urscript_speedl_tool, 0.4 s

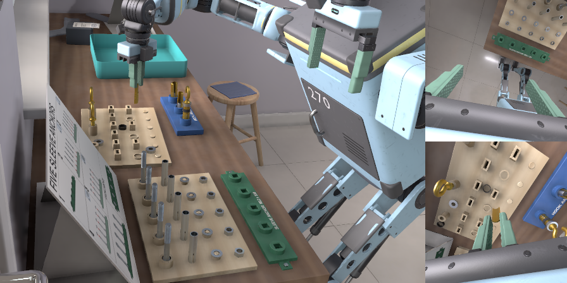R -172 523 1303, -1 100 0, 58 1 81, 14. L 235 271 795, 0 100 0, -41 0 91, 110. Base. Camera 689, 4 47 88, 100 -9 0

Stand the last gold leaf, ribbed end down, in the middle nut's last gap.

speedl(in_tool([-0.008, 0.180, -0.001, -0.01, 0.00, 1.89]), a=5) # right
rq_move(254) # right
speedl(in_tool([0.000, 0.000, 0.000, 0.00, 0.00, 0.00]), a=5) # left
rq_move(0) # left
set_base([0.000, 0.000, 0.000])
